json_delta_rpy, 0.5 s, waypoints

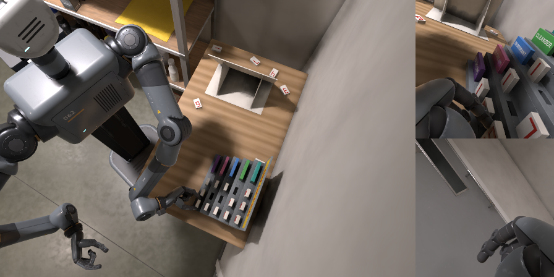R 420 -368 116, 87 44 -21, 47 -87 14, 23, tips 16 19 123, 26 74 125, 6 44 75, -13 40 67. L 525 17 52, 80 31 -51, 44 -88 17, 14, tips 18 -25 124, 25 -67 125, 6 -45 63, -14 -43 56. Base. Camera 614 0 1145, -21 22 -95, 72 69 0

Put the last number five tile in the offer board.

{"right": {"position": {"x": -0.1, "y": 0.1, "z": 0.0}, "grip": 0.25, "thumb": {"thumb_x": -0.5, "thumb_y": 0.2, "thumb_z": 0.0}, "index": {"index_x": -0.5, "index_y": 0.1, "index_z": 0.0}, "middle": {"middle_x": 0.0, "middle_y": 0.3, "middle_z": -0.2}, "ring": {"ring_x": 0.0, "ring_y": 0.0, "ring_z": 0.1}}, "left": {"position": {"x": -0.1, "y": 0.5, "z": -4.4}, "rotation": {"roll": 0.4, "pitch": -0.3, "yaw": 0.0}, "grip": 0.00, "thumb": {"thumb_x": 1.7, "thumb_y": -7.8, "thumb_z": -1.4}, "index": {"index_x": -1.0, "index_y": 8.2, "index_z": -2.3}, "middle": {"middle_x": 0.0, "middle_y": -0.2, "middle_z": 0.6}, "ring": {"ring_x": 0.1, "ring_y": 0.1, "ring_z": -0.5}}, "base": {"forward": 0.1, "left": 0.0, "turn_left": 0.0}}
